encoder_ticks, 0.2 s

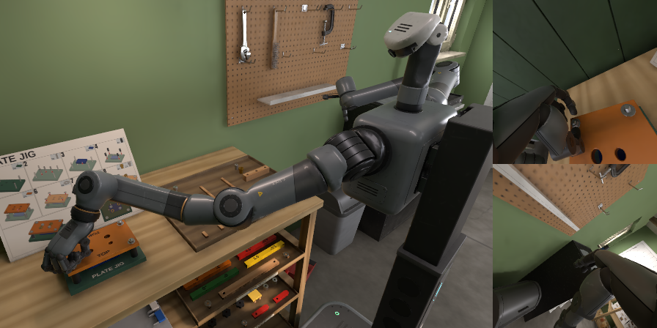R joints 48 105 -60 133 44 -97 105, 474 -470 204, -5 -36 -93, 49 -82 29, 96, tips 17 -13 122, 29 106 123, 6 107 125, -18 107 121. L joints 30 56 3 46 11 -84 78, 474 778 75, 1 0 -100, 27 -96 0, 12, tips 17 -27 107, 26 -66 109, 6 -44 75, -13 -40 67. Torso joints 690. Base. Camera -226 828 687, 64 -59 -49, -67 -74 1
2593,3240,1360,3565,2548,939,3244,96,17,-13,122,29,106,123,6,107,125,-18,107,121,2390,2685,2082,2568,2168,1087,2939,12,17,-27,107,26,-66,109,6,-44,75,-13,-40,67,690,0,0,2048

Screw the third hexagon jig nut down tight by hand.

2593,3239,1360,3565,2548,939,3244,96,17,-13,122,29,106,124,6,107,125,-18,107,121,2395,2686,2077,2557,2166,1087,2940,7,18,-29,107,26,-64,108,6,-44,74,-13,-40,66,690,0,0,2048
